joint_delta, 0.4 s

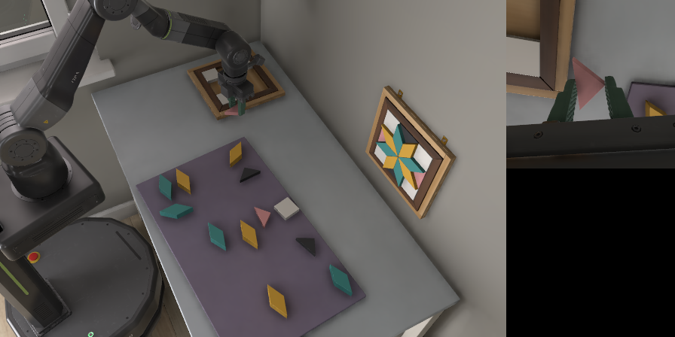R joints 11 53 70 0 57 -10, 628 -182 67, 0 0 -100, -2 -100 0, 33. Torso joints 433. Base. Camera -61 -997 1169, 41 44 -80, 73 -68 0

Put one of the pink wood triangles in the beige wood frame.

R396546400501554679490 B500500500
